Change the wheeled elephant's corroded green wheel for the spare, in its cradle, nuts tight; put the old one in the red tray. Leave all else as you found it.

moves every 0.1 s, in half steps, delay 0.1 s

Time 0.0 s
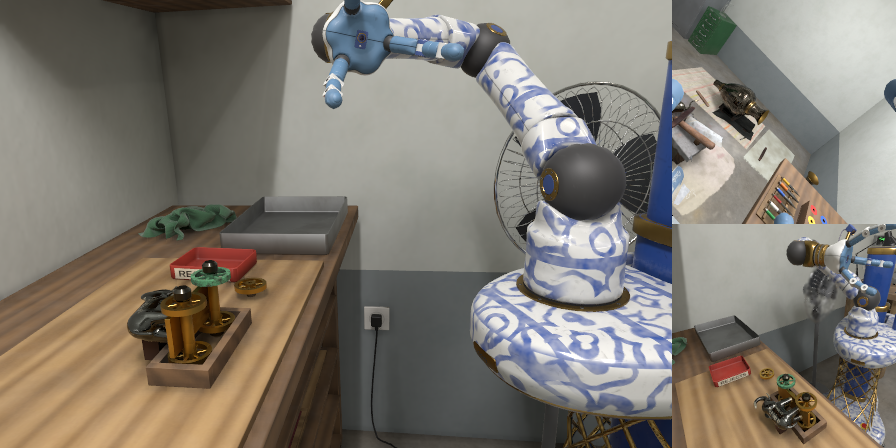C516 R512492393519507402404479480142t500418647i571541647m429541647e569492498

hold
B503500500
B512500500
B524500500
B532500500
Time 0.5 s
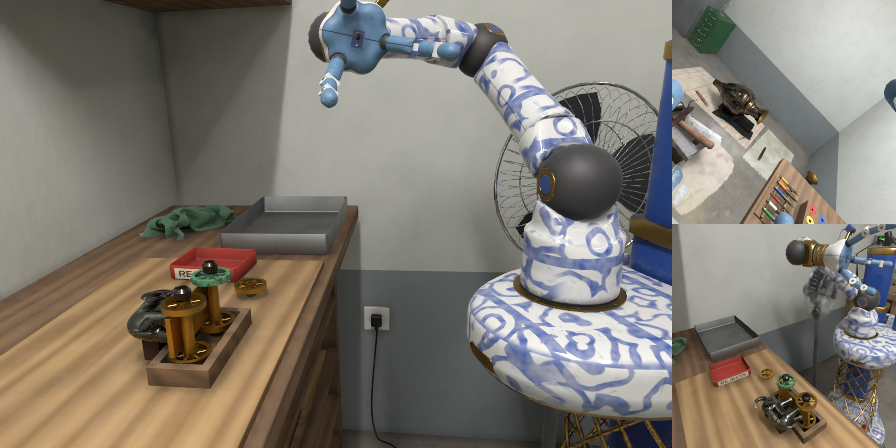C516 R510492392519507402404479480142t500418647i571541647m429541647e567492498

B534500500
B532500500
B525500500
B514500500
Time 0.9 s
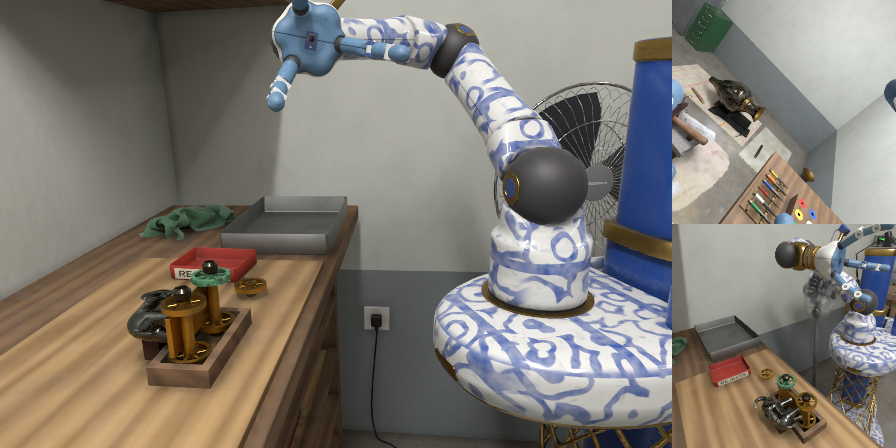C516 R496492389519507402404479480142t500418647i571541647m429541647e554492494

hold
hold
hold
hold
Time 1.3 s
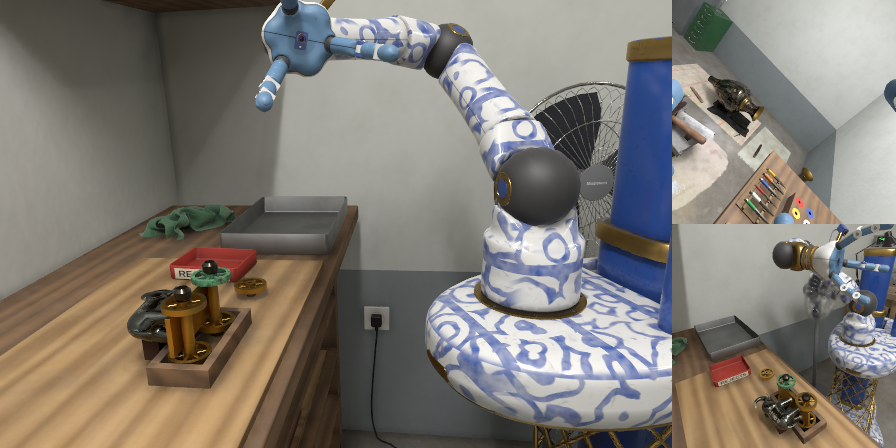C516 R494492388519507402404479480142t500418647i571541647m429541647e550492493

hold
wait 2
R497504498504502495500
R491508496511506488500
R483516492519510482500
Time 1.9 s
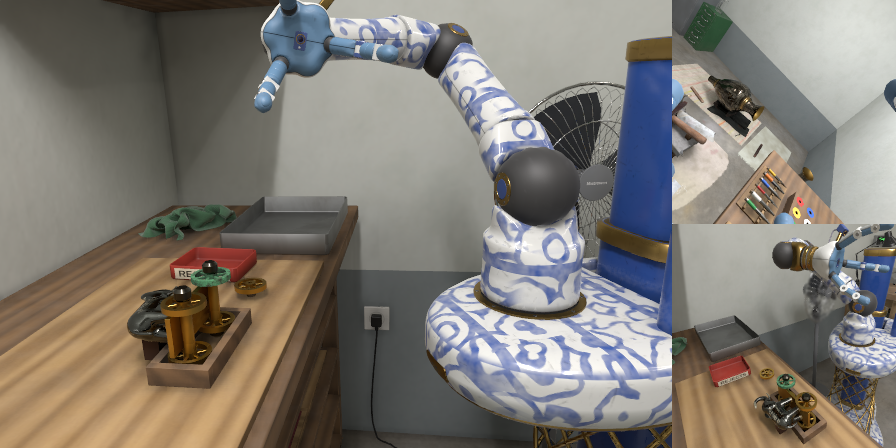C516 R494492388519508402404480480142t500418647i571541647m429541647e551491493

R479522491524516475500
R472528491529522469500
R468534493534528465500e530430435
R461542495538534461500e530424417
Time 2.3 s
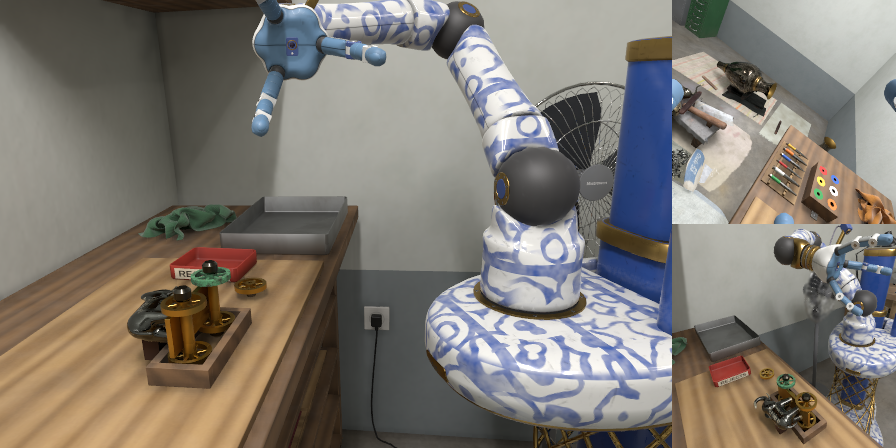C516 R489497387511522403401500489142t500418647i571541647m429541647e554482486

R456546502538540456500e528426403
R452550511540548455500
R449552517541554453500
R449554524540560455500
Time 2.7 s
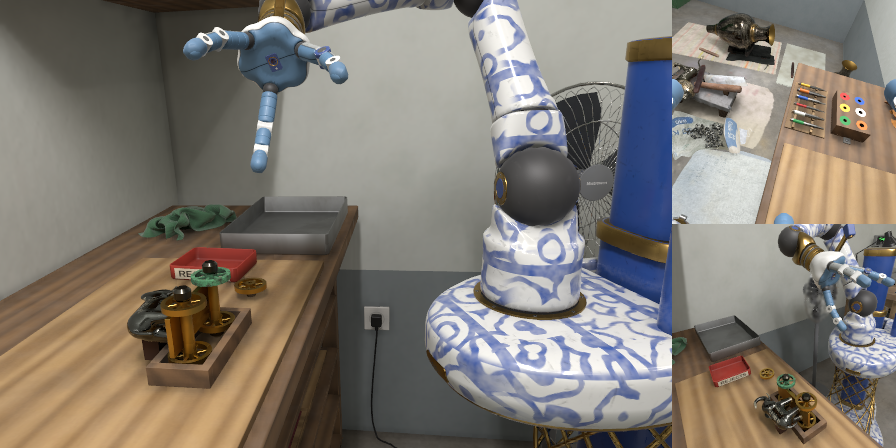C516 R480507388495547412407530522142t500418647i571541647m429541647e560466466

R449554531537564458500e509456363
R451550538533564463500e501470363
R452548544533566467500e493482364
R456542544531564473500e489496373
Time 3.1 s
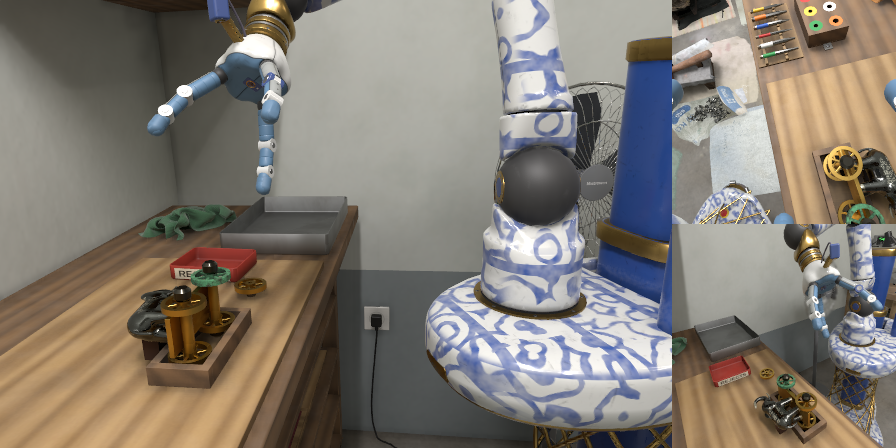C516 R469519395479572434440543567142t500418647i571541647m429541647e562457439

R462538547529562479500e484504382
R465534546523556483500e479512396
R471524541518548489500e481516413
R478520536516542492500
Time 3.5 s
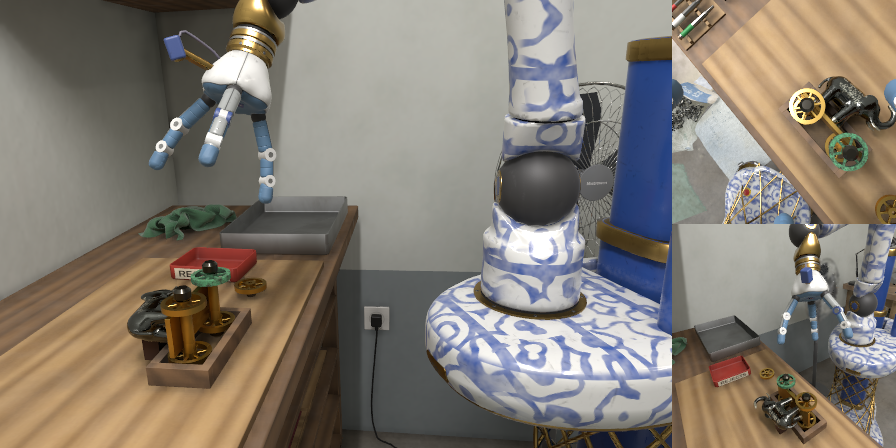C516 R461527405469587462483534592142t500418647i571541647m429541647e558458415

R485514526514532495500
R490510520510522497500
R494506511507512498500
hold
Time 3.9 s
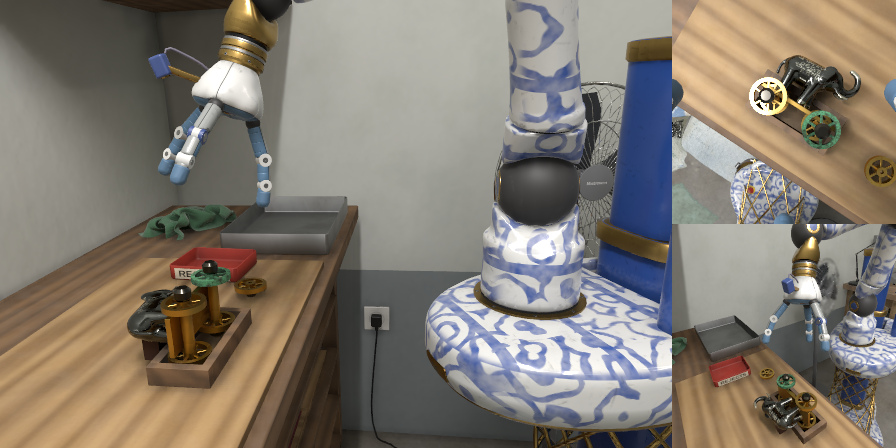C516 R457531412466592478508526596142t500418647i571541647m429541647e555461403

R500500500
hold
hold
R499500502498506499500t500503500i497498500m503498500
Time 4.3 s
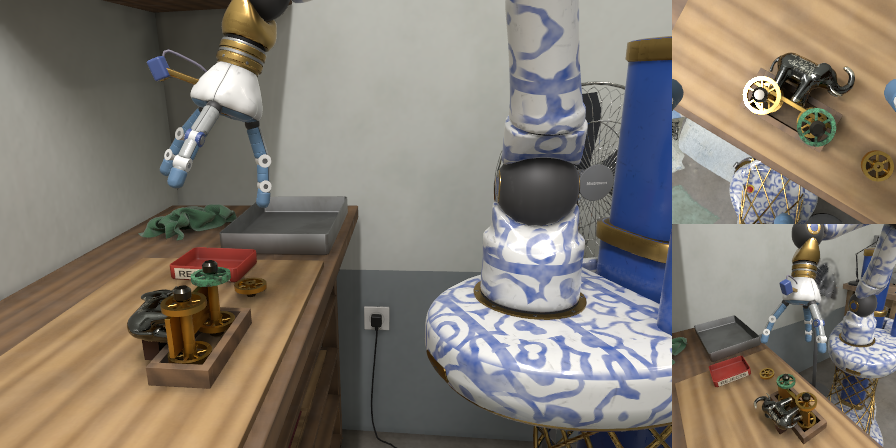C516 R457531413466592481510524597142t500418647i571541647m429541647e555461402

R499504502497514498500t500509500i492496500m508496500
R499506504495522494500t500512500i490494500m510494500
R498508506492528491500t500510500i491495500m509495500
R497510508492534491500t500508500i491495500m509495500
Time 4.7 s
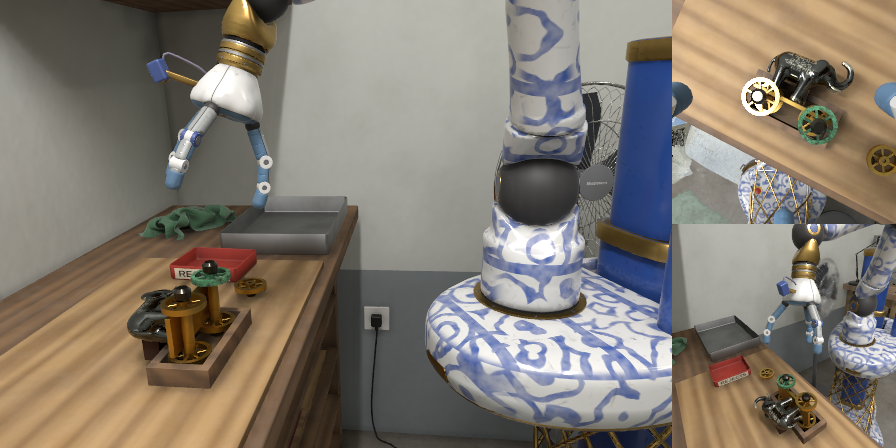C516 R457532413467592482519526595131t500426647i563537647m437537647e554462400

R497510508493536490500t500506500i491495500m509495500
R497510508493536490500t500505500i491495500m509495500
R497510508492536491500t500506500i491495500m509495500
R497510508492538491500t500507500i491494500m509494500
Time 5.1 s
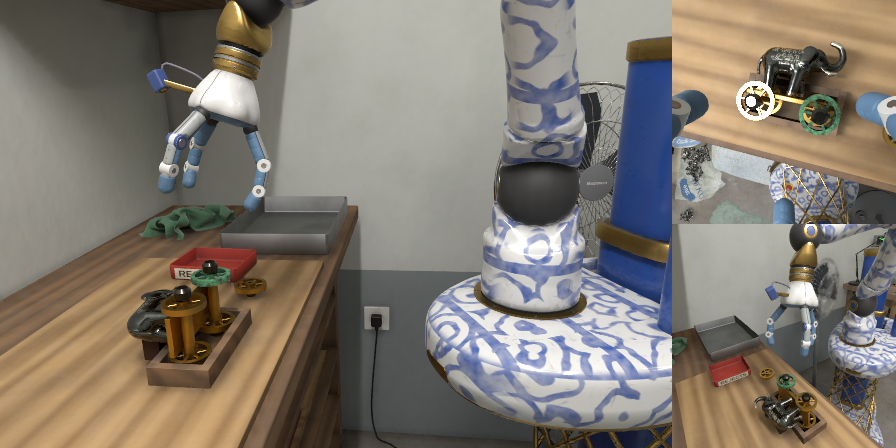C516 R456534415469594484544529585108t500436647i553531647m447531647e550465395

R497510508493536492500t500508500i491494500m509494500
R497512508493536492500t500508500i490494500m510494500
R497510508493536492500t500508500i490494500m510494500e481520473
R497510508493538492500t500508500i490494500m510494500
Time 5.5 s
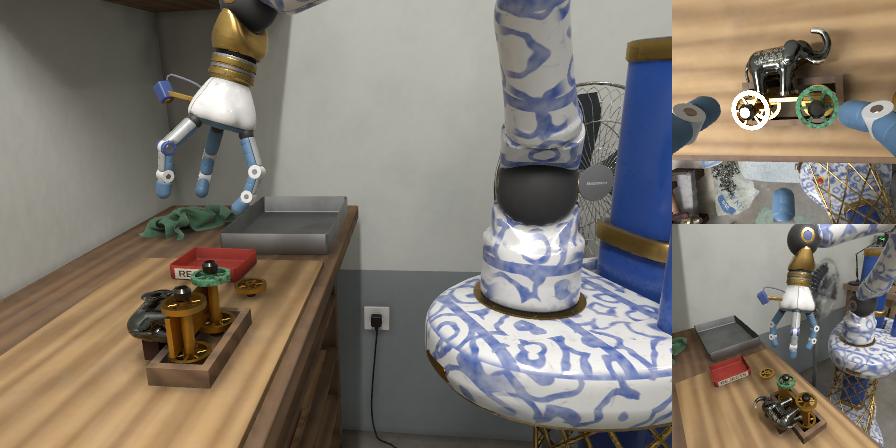C516 R455536416471595487567530568086t500444647i542524647m458524647e547468390

R498510506493538492500t500508500i489494500m511494500
R498510509493538492500t500510500i489494500m511494500
R497508508493536492500t500512500i494497500m507497500
R497510508495536494500t500512500i495497500m505497500
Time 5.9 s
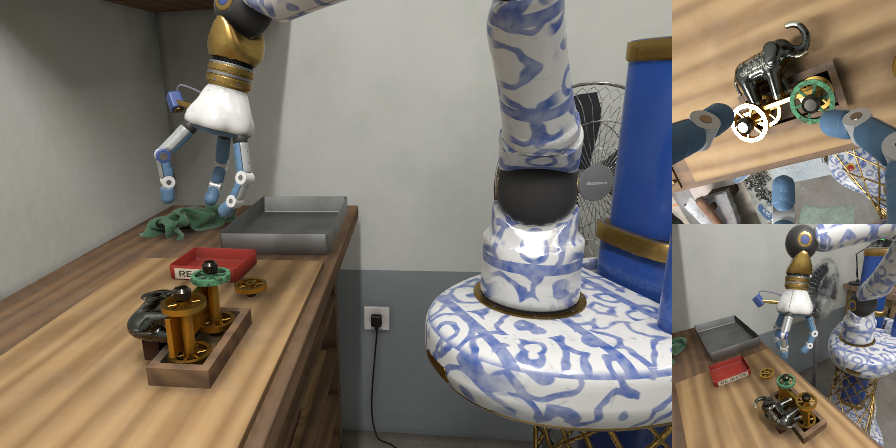C516 R455538418473596490585528545061t500454647i530517647m470517647e543472385

R497510508495536494500t500513500i496498500m504498500
R497510508495538494500t500505499i492496498m508495498
R497510508495538494500t500516494i478488490m522488490
R497510508495538494500t500502499i498499499m501499499
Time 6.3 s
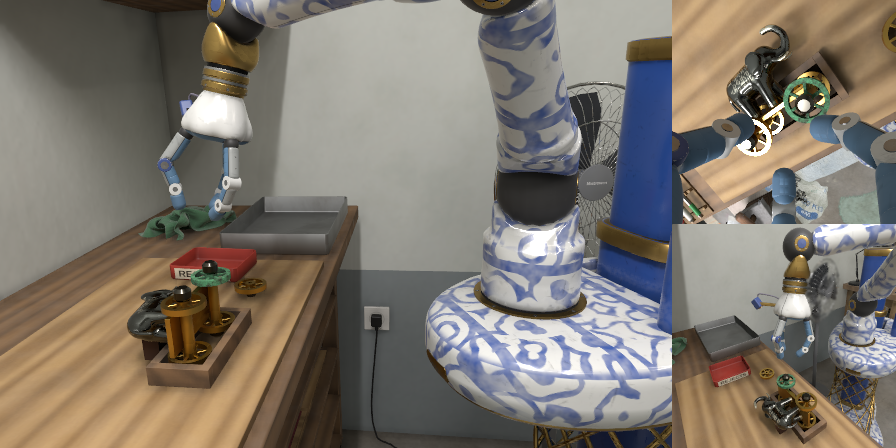C516 R454540420476597494595525519042t500469647i524514647m476514647e539476382

R498510506495538496500t500501501i505503502m494503502
R497510508495536496500
R498510509496536495500e479526484
R498512509496538495500
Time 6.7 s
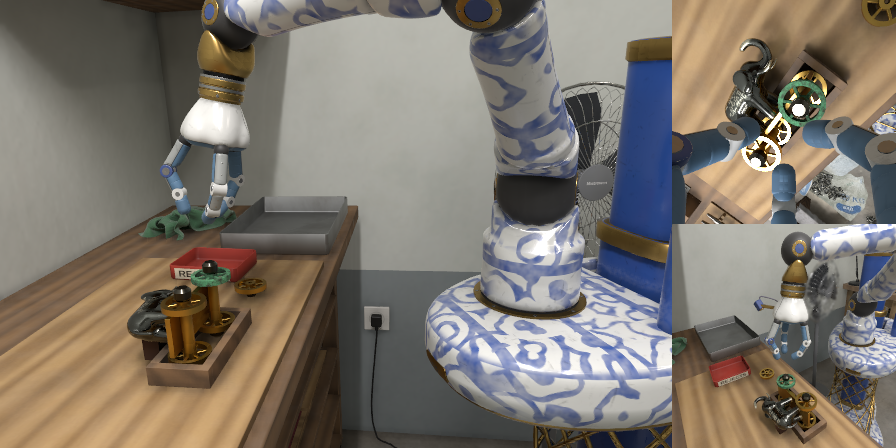C516 R454543421477597497597522491036t500472646i522513646m478513646e536480379

R496514505496538492500
R496518505495536486500
R496524505498532483500
R499528502497530480500
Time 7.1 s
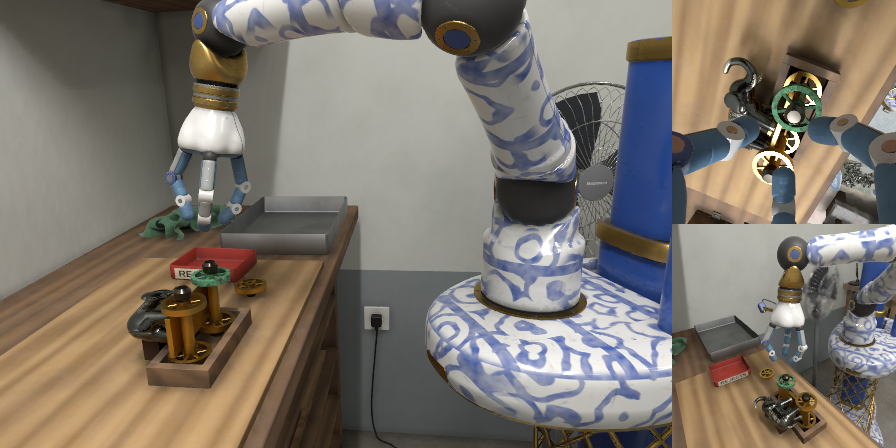C516 R453546423483599499592515464039t500472647i524514647m476514647e530486377

R500528500499528479500e456538502
R499522502499522482500e453554492
R497516500500514487500e458560486
R498508499e474542488
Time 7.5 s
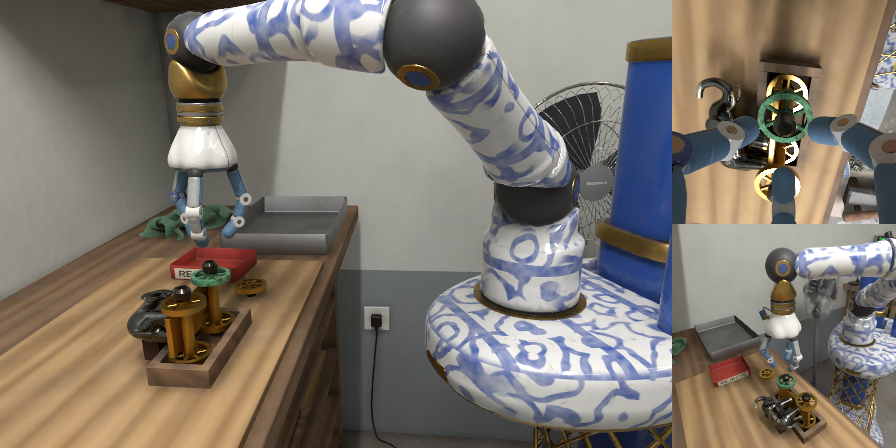C516 R453551423497600501584503446040t500472647i524514647m476514647e521494376

R500504500
hold
hold
R500510497500498500500t500503500i498498500m503499500
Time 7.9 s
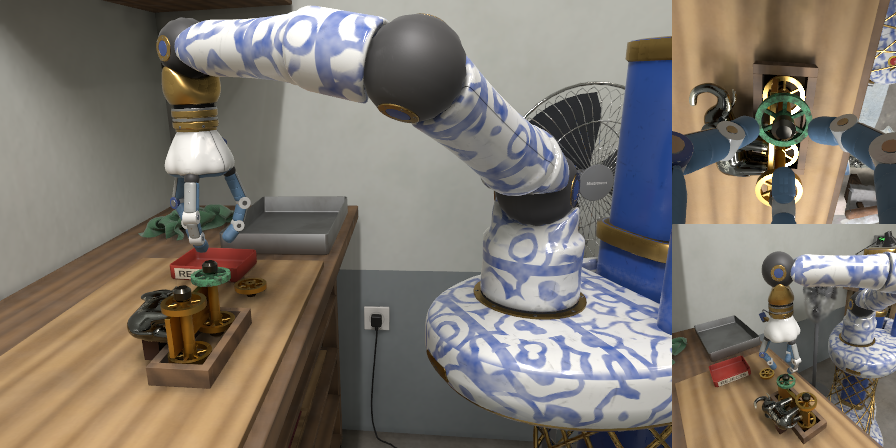C516 R453552423500600501583500444040t500472647i524514647m476514647e518500374

R501522496500494500500t500503499i496497498m505498498
R500532493500492500500t500510497i487492495m513493495
R499534492500490500500t500503499i497498499m503498499
R501532496t500507498i492495497m508495497
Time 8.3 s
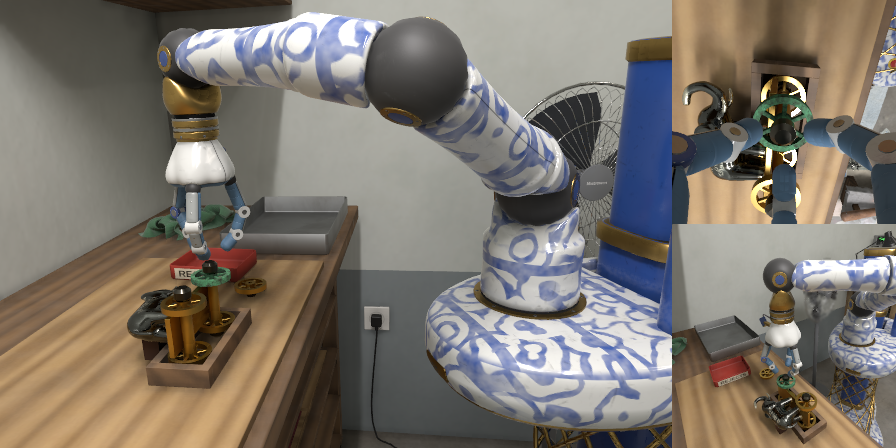C516 R453556422500600501585500447030t500476646i519511645m481511645e518501373

R500526500t500496502i506504503m494503503
R500512500
R500504500m493504503
hold
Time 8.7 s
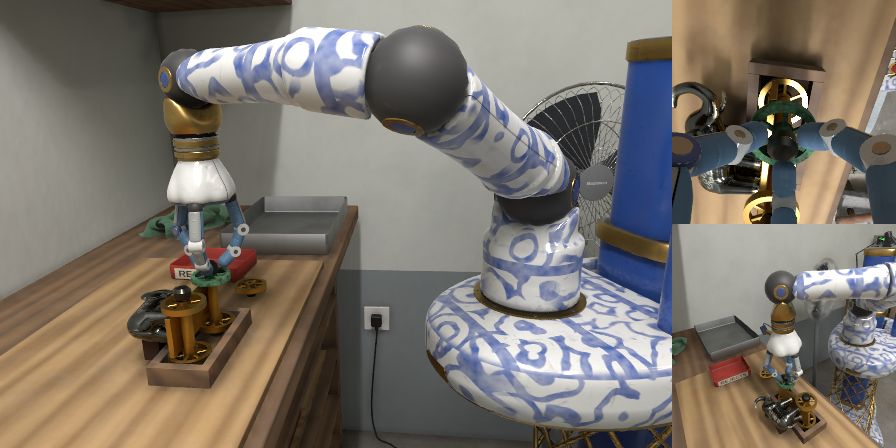C516 R453562421500600501586500449028t500477646i519511646m481511646e518502372

Rt500503500i498499500m502499500
Rt500505500i496497500m505497500
Rt500505500
Rt500505500i496497500m505497500
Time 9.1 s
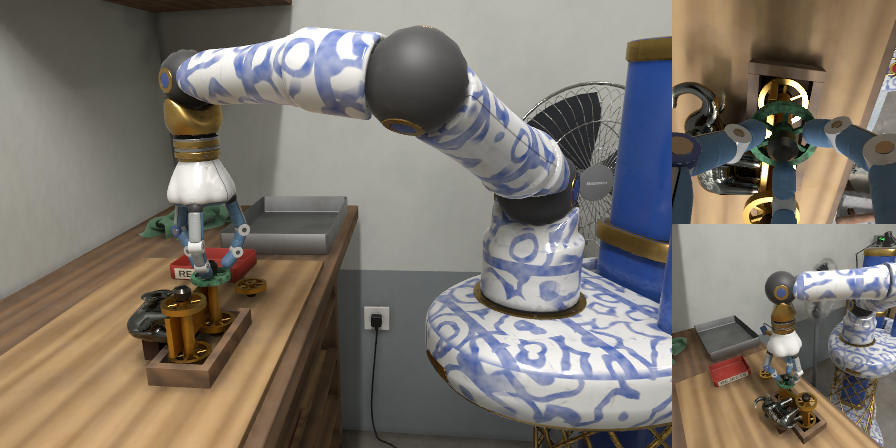C516 R453562421500600501586500449029t500478647i519511647m480511647e518502372

Rt500505500i495497500m505497500
Rt500505500m505497500
Rt500501500i495498500m501500500
Rt500504498i495498498m505497497
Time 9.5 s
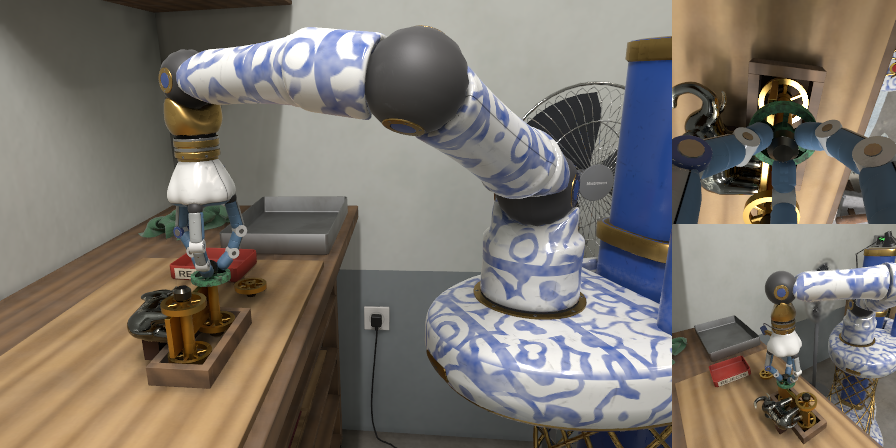C516 R453562421500600501586500449018t500483647i515508647m485509648e518502372

Rt500512494i486492492m515491491
Rt500519490i479487485m523486485
Rt500515493i483490489m519489489
hold
Rt500514493i484490490m517489490
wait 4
R500496500
hold
hold
R500496500500486500500t500517491i480487487m520486486
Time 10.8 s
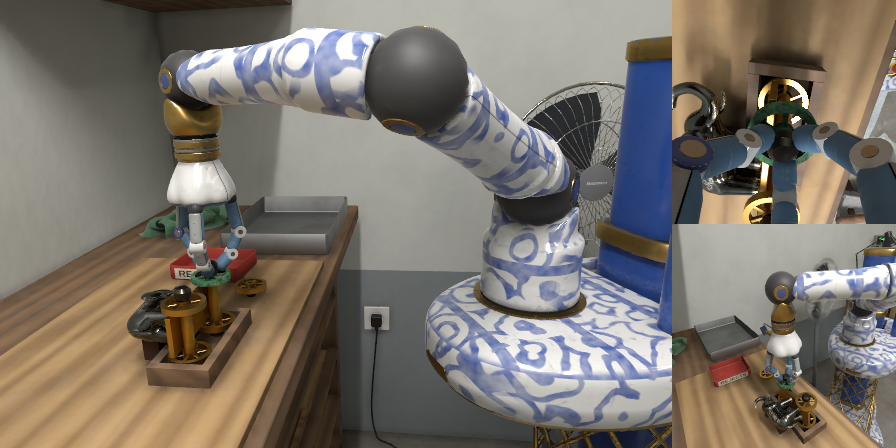C516 R453562421500600501586500449015t500484646i513508646m487508646e518502372

R500496500500470500500t500519489i478486484m523485484
R500496500499460502500t500520489i477485484m524485483e502492504
R500496500500456500500i479484484
R500496500500452500500m526487483
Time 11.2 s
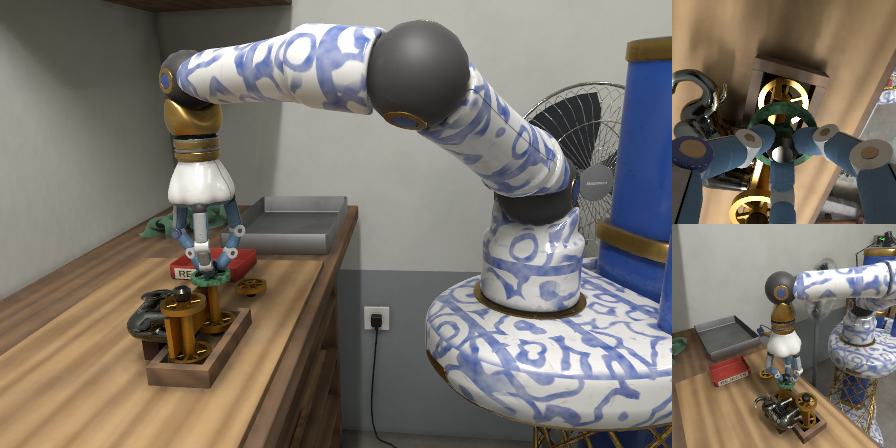C516 R453562421500600500594500465015t500484646i511509646m485506646e518501373

R500496500500446500500i481482484m527489483
R500496497499440502500i483481485
R500496497500432500500m530492482
R501496498500424500500e509478512
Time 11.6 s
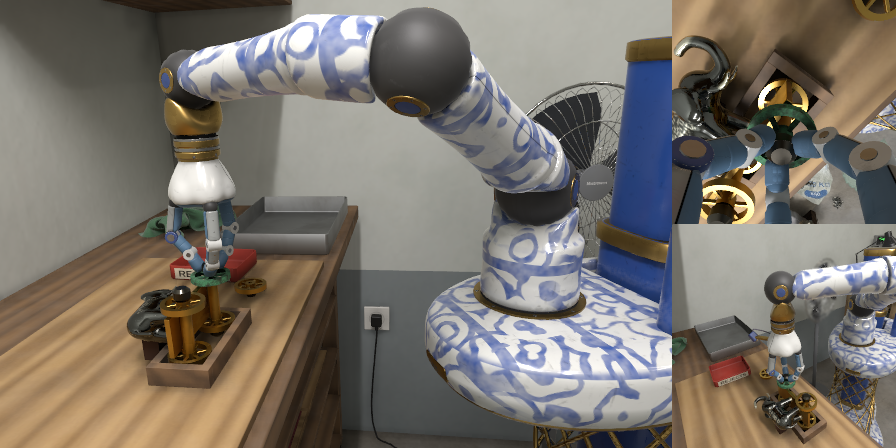C516 R453562422500600500600500502015t500484646i509509645m483504647e519498375

R501496498500424500500
R501496498499450502500
Ri478487485m526488483
Rt499519489i476490485m524486483
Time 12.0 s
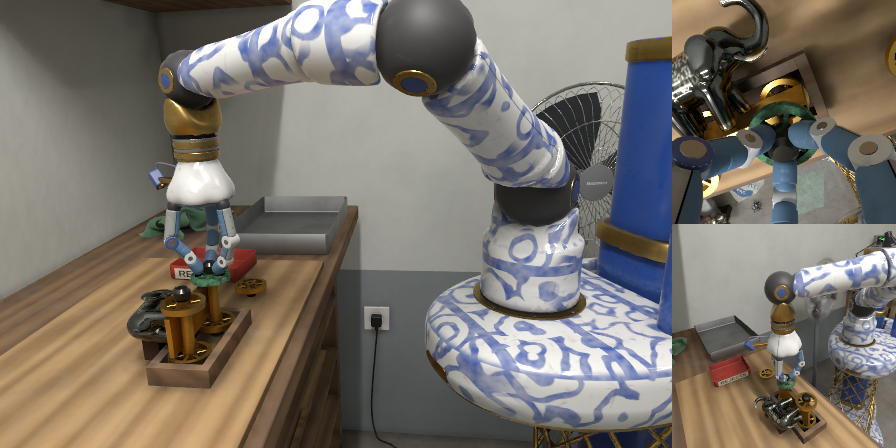C516 R453562421500600500588500548014t500485646i515503646m488509646e521493377

Ri474492484m522484483
R502494501500494500500t499518490i475493486m521484485
R502494501502456501500t500516491i477495487m519485486
R502494501502416501500t500515492i478496489m518486488
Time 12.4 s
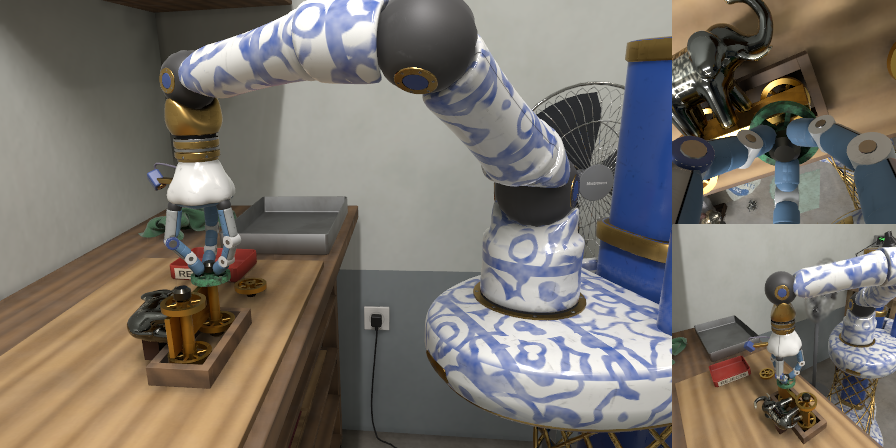C516 R453562421500600500586500551014t500485646i516502646m488509646e521493377

R502494501500398500500t500514493i480496490m518487489e509470522
R503494500500394500500m518489489
R503496500499392502500t500513493i482495491m518490489
R504496501499392502500
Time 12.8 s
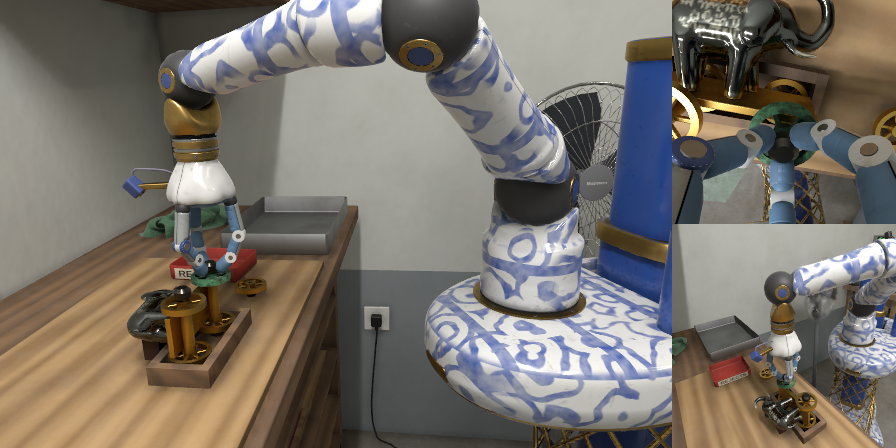C516 R453562421500600500535500594015t500485646i514506646m485507647e523487382

R504496501500392500500e510472530
R504496501500394500500t500513494i483495491
R504496501500394500500
R504496501500392500500t500512494m518491490e506474532
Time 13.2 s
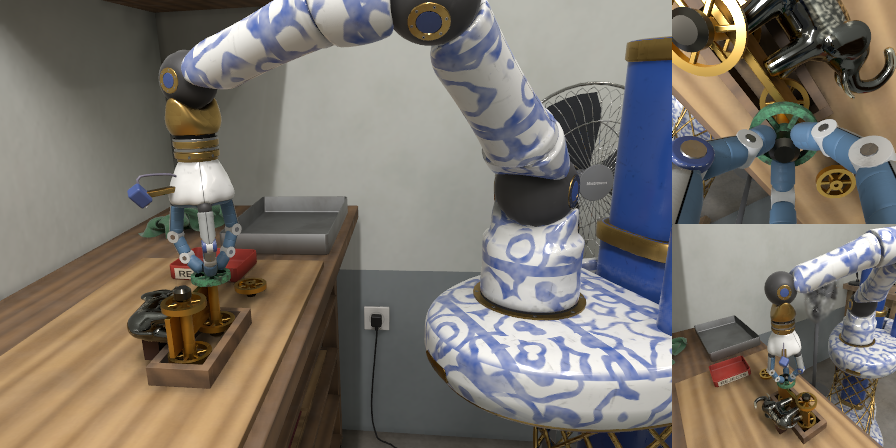C516 R453562421500600500459500591015t500485646i514506646m486507647e525481388

R503496502500392500500
R502496501498394499500
R502496501498394499500
R502496501499392502500e505484529
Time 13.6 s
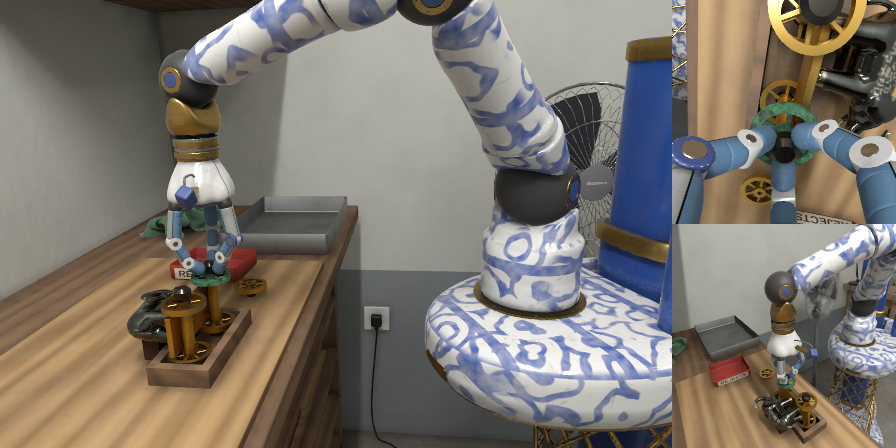C516 R453562421500600500407500536015t500485646i514507646m486508647e526476395

R502496501499392502500
R502496501500394500500i482495491
R502498501498392499500
R502498501497392500500
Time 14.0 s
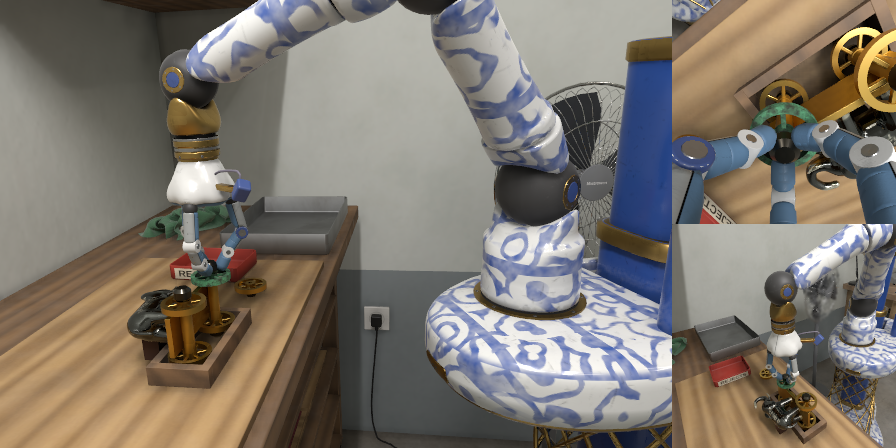C516 R453562421500600500409500459015t500485646i514507646m485508647e527473401

R502498501499394502500i483495491e503490522
R501498498500394500500
R501498498500394500500
R501498498500392500500m520493489
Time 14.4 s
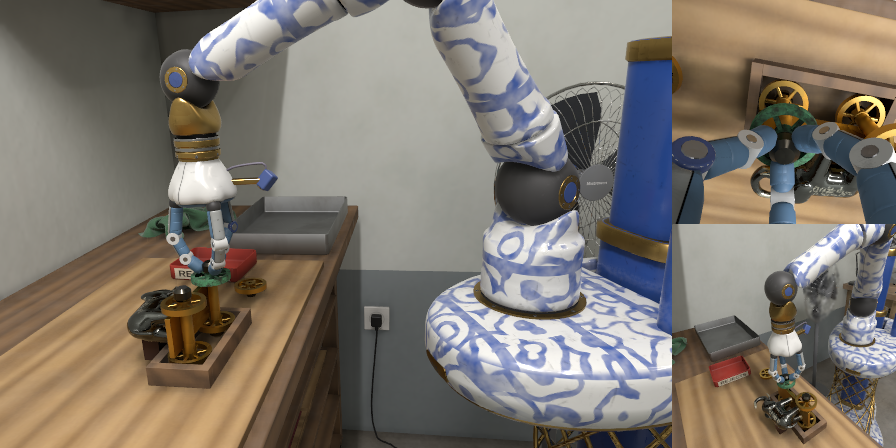C516 R453562421500600500464500407015t500485646i512508646m484507647e527470407

R501498498499392502500
R501498498498392499500e501496518
R502498497498394499500
R502498497499394502500
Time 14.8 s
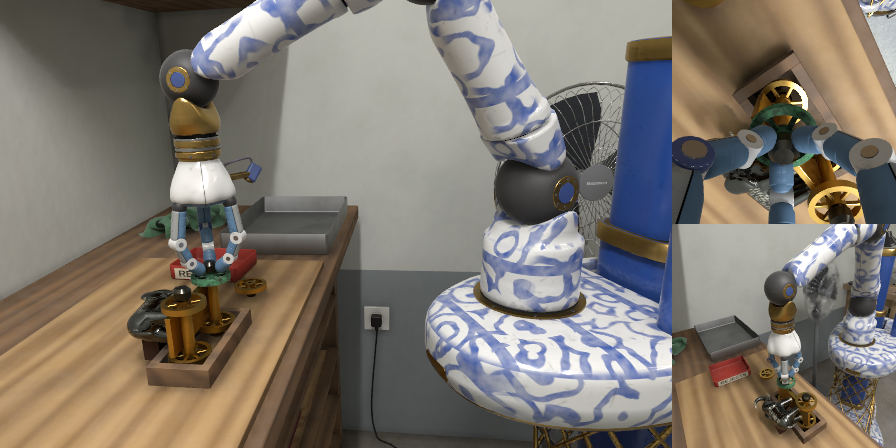C516 R453562422500600500541500409015t500485646i512508646m484507647e527469412

R502498497499394502500
R502498497500398500500t499508496i489496494m516495492
R504498498498422499500t500503499i496499498m506498498
R505498496498452499500t500499500i500501500m499500500e501496521
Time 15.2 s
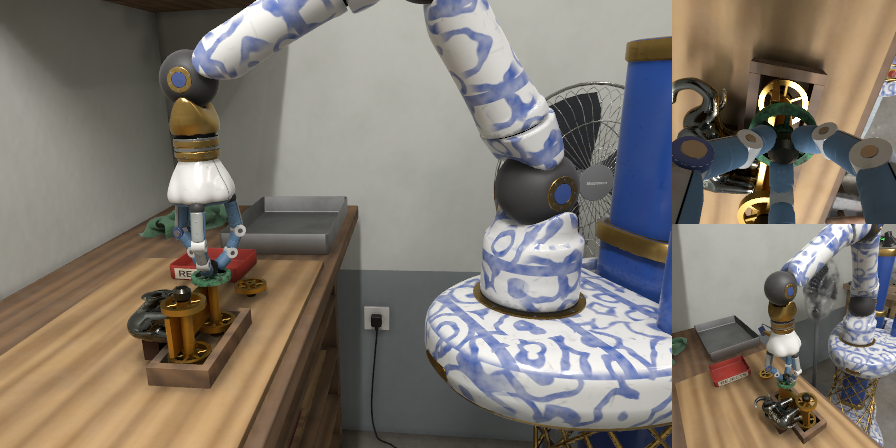C516 R453562422500600501593501463015t500485646i512507646m484507647e527468417

R504498498498478499500t500499500i501501500m499501500
Rt500499499i501502500m498502500
R502500497500500500500t500499499i502502500m498502500
Rt500496499i505503500m496503500
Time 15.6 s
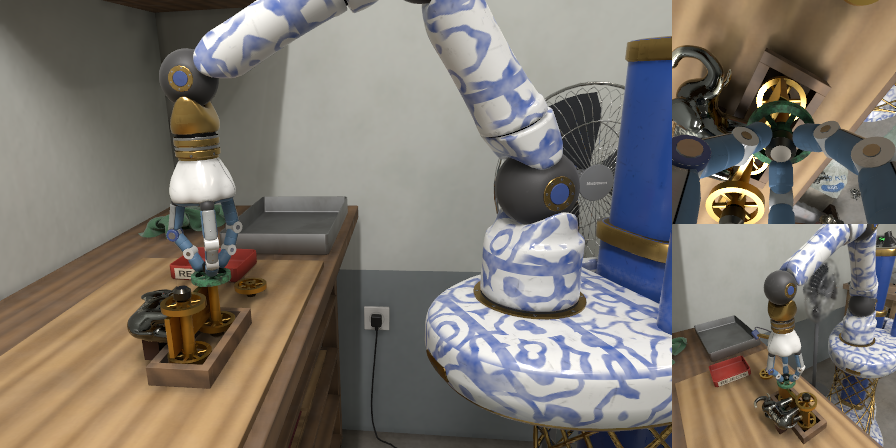C516 R453561421500600500599500485020t500481647i514508646m483508647e527468420

Rt500494500i506503500m496504500
Rt500494500
Rt500497500
Rt500500501
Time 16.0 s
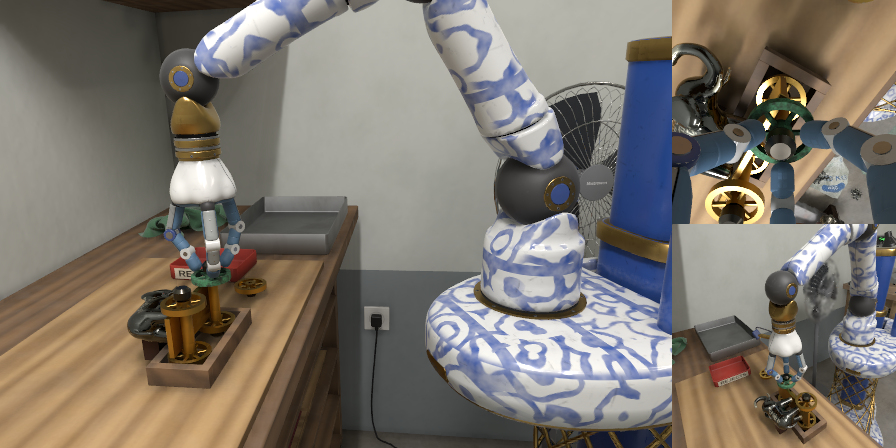C516 R453561421500600500599500484031t500475647i519511646m479511647e528468419

Rt500501500i501501500
R499502502
hold
Rm501500500
hold
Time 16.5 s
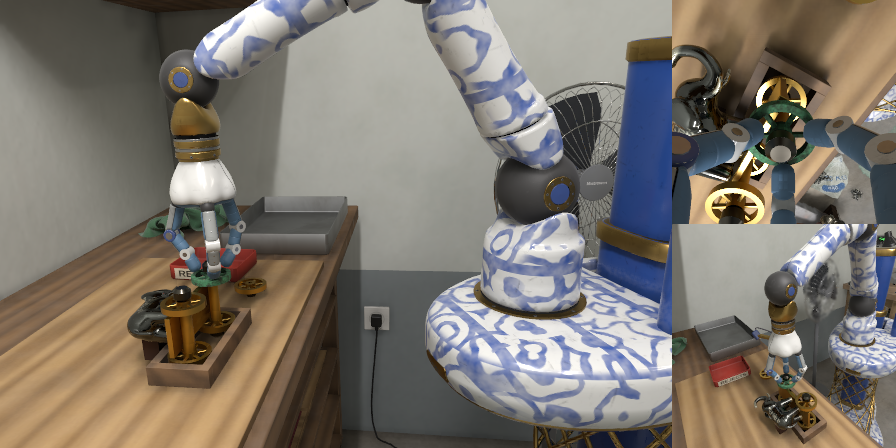C516 R453562421500600500599500484033t500475647i521512646m478512647e527468419

hold
R500500500500546500500
R500498500500592500500
R501498498501612498500
R500500500501614498500
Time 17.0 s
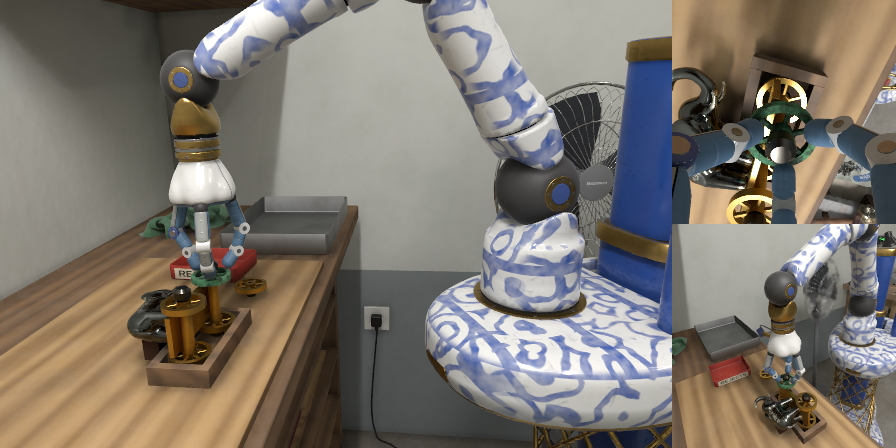C516 R453562421500600500589500454033t500475647i521512646m479512647e528468418

R500500500501614498500
R500500500501612498500
R500500500501614498500
R500500500501614498500e499506474
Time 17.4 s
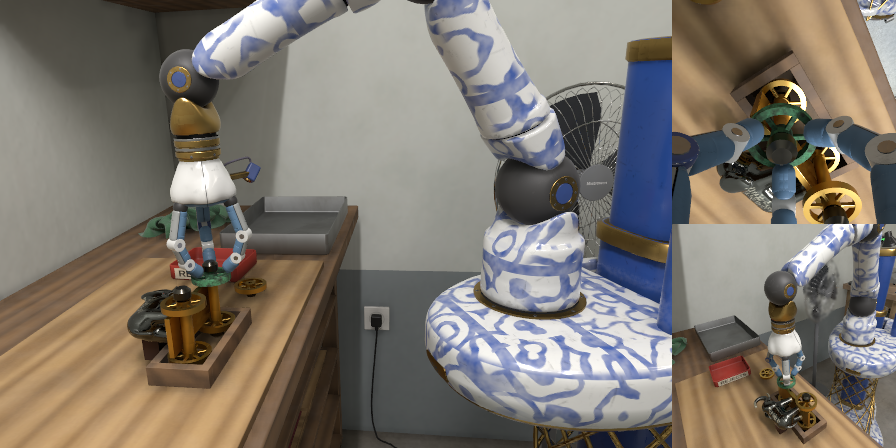C516 R453562421500600500525500403033t500475647i521512646m479512647e527469415

R500498500501612498500
R500498500501612498500
R499500502501614498500
R500500500501614498500
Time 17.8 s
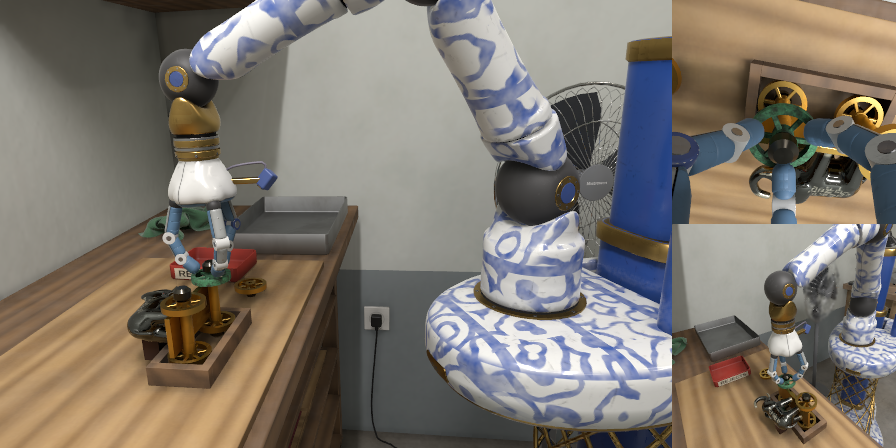C516 R453561421500600500446500416033t500475647i521512646m479512647e527470410

R500500500501612498500e499510469
R500500500502614501500
R500500500503614500500
R500498500501614498500
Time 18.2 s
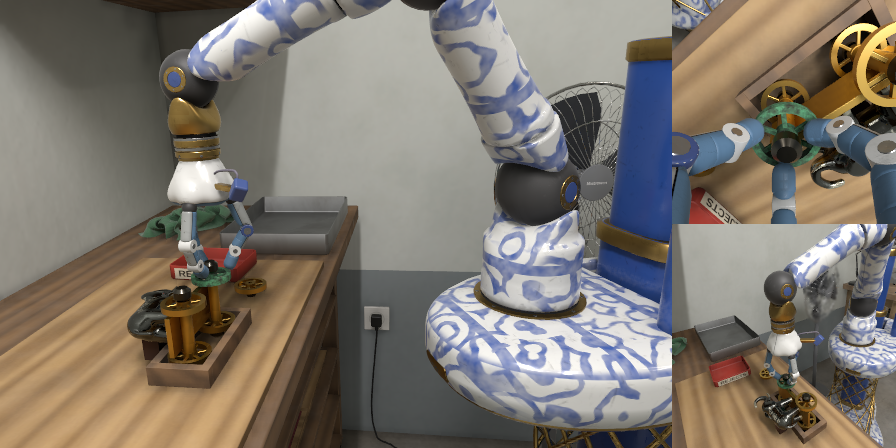C516 R453562421500600500401500484033t500475647i521513646m479512647e527472404

R499500502500614500500e497516468
R499500502500614500500
R500500500500612500500
R500500500500614500500
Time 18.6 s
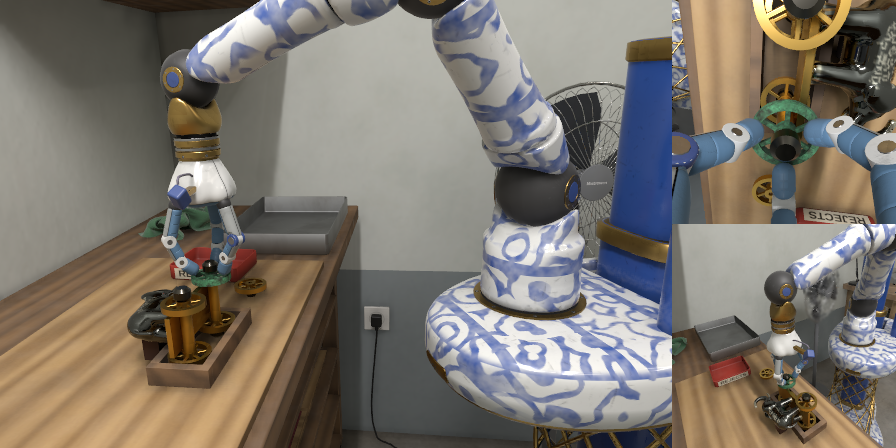C516 R453562421500600500422500562033t500475647i521513646m479512647e526475397

R500500500501614498500e493524462
R500500500501614498500
R500500500500612500500
R502500501500614500500e492528464
